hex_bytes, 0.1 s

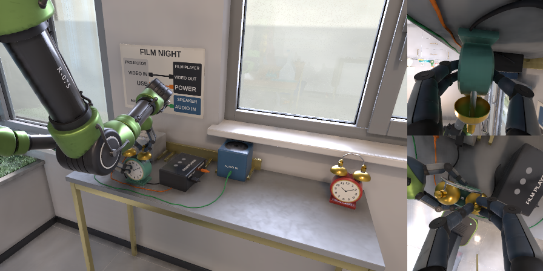R -215 422 898, -1 97 25, 100 0 3, 4, tips 0 -10 144, 12 10 145, -12 12 146. L -264 512 921, 84 41 -35, 39 0 92, 44, tips 0 31 145, 12 -30 146, -12 -30 146. Base. Camera 578, 1 38 92, 100 -2 0

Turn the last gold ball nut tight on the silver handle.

8047FC7F975E808A7BFFF800800800800800800800800800800800800800800800C50800800800800800800800800800800800800
